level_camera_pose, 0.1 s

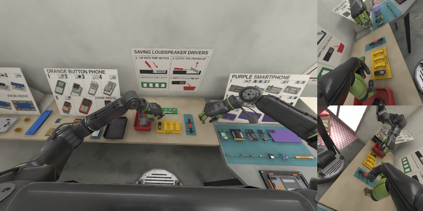R 264 504 290, 0 100 2, -100 0 4, 24, tips 15 27 125, 24 66 125, 6 66 126, -10 40 66, -21 39 60. L -19 539 318, -5 100 -1, -93 -5 -36, 8, tips 18 -30 107, 18 -64 108, 7 -44 74, -10 -40 65, -21 -39 60. Base. Camera 604, 0 79 62, 100 0 0
R566626322500600502400500504024t500500500i500500500m500500500r500500500l500500500 L495635329495600499407495464008t500500500i500500500m500500500r500500500l500500500 B500500500

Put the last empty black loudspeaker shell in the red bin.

L501637327494600499402494480008m500500499
